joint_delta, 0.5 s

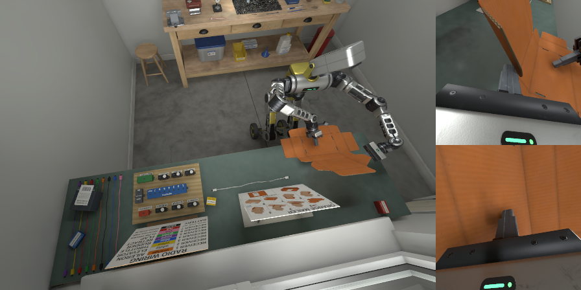R joints 122 26 -124 121 -128 44 19, 471 -15 877, 63 35 -70, 74 2 67, 0. L joints 92 35 -91 48 -28 68 -77, 630 151 951, 20 -88 -44, -98 -22 -1, 0. Torso joints 270. Base. Camera 840 -761 1941, -39 5 -92, 14 99 0

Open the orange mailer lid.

R491497495494505490496500 L525605526701500574516501 B500500500
